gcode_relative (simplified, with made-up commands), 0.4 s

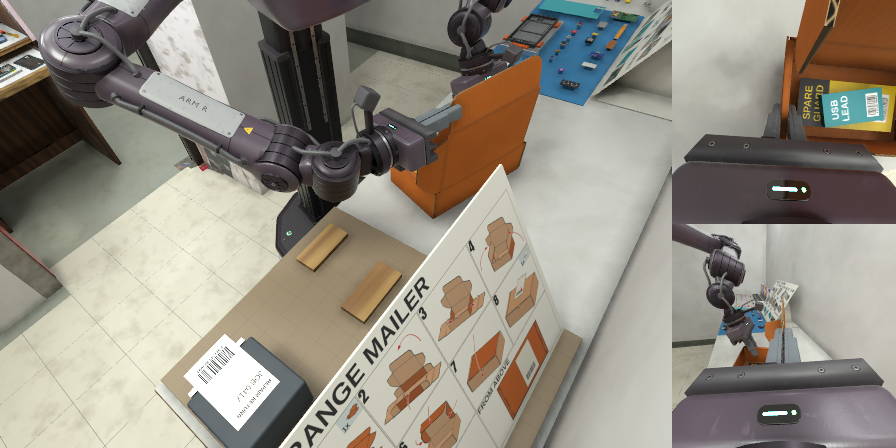R 509 -44 236, 3 100 0, 98 -3 18, 2. L 426 163 53, 44 -1 -90, -3 -100 0, 9. Base. Camera 877 -444 627, -58 28 -77, 55 83 -11

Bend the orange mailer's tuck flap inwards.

T1 G91 G1 X-23.0 Y0.3 Z-17.5 A-1.6 B-47.0 C0.8 S0.0
T2 G91 G1 X-0.2 Y0.1 Z-0.7 A0.0 B0.0 C0.0 S0.3
